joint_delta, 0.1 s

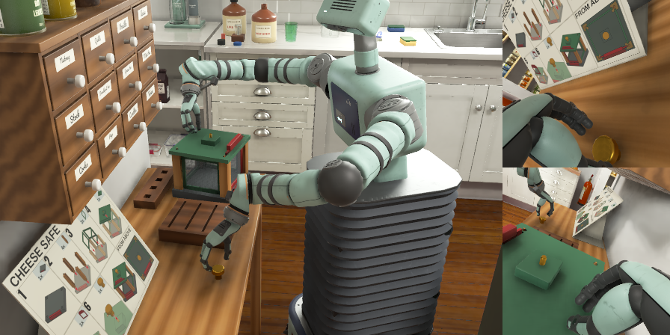R joints 46 73 -25 92 135 -86 5, 510 -300 929, -25 24 -94, 68 73 0, 14, tips 12 26 105, 18 52 105, 4 53 105. L joints 79 62 -88 108 65 -87 132, 545 239 792, 0 0 -100, -89 -45 0, 45, tips 13 -11 105, 18 -68 106, 4 -68 105. Torso joints 194. Base. Camera 712 1263 1583, -22 -86 -45, -97 24 0

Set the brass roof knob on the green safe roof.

R500500500500500500500499t500500499i500500500m500500500 L486490498488483507508496t500496500i500502500m500501500 B500500500
